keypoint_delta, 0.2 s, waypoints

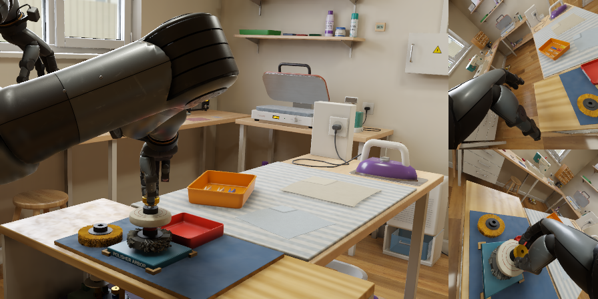R -142 306 1019, 0 100 0, -19 0 98, 28, tips 17 25 123, 26 69 124, 6 70 124, -13 42 57. L -419 98 1145, 0 100 0, -30 0 -95, 96, tips 17 13 122, 29 -106 123, 6 -107 125, -18 -107 121. Camera 1291, 1 19 98, 100 -4 0

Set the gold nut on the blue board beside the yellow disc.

R500495500497500515503500486t502519495i499492498m500492497r500500500 L500500500
